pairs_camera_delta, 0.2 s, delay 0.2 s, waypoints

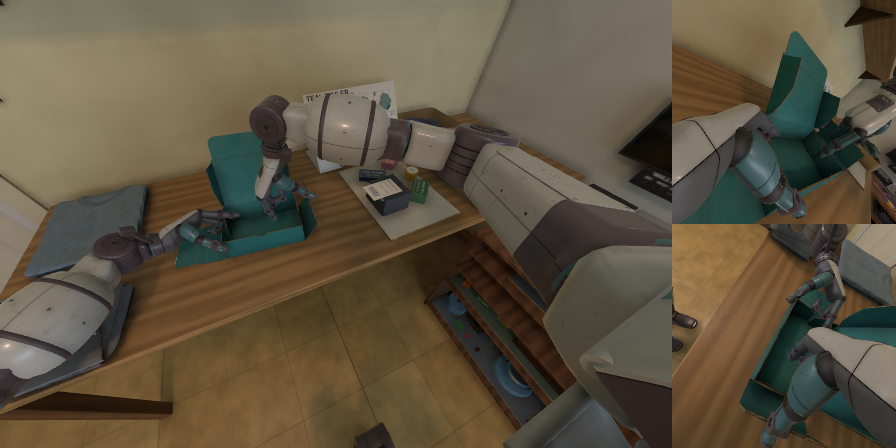R -135 -55 678, 46 50 73, -86 46 22, 84, tips 21 -12 152, 21 129 153, 8 55 93. L -326 21 683, 94 20 27, 4 73 -69, 79, tips 22 7 153, 22 -130 152, 8 -55 93. Base. Camera 591, 0 -66 -75

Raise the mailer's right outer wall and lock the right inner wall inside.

R: position x=+22 y=-35 z=-24 rotation rx=+2.8 ry=-9.8 rz=+6.0 grip=-8 thumb thumb_x=+0 thumb_y=+2 thumb_z=+1 index index_x=+0 index_y=-15 index_z=+2 middle middle_x=+0 middle_y=+0 middle_z=+0 | L: position x=-2 y=+9 z=+10 rotation rx=-4.0 ry=+0.9 rz=-2.1 grip=-15 thumb thumb_x=+2 thumb_y=-14 thumb_z=+2 index index_x=-13 index_y=+3 index_z=-3 middle middle_x=+0 middle_y=+0 middle_z=-1 | base forward=+0 left=+0 turn_left=+0.0
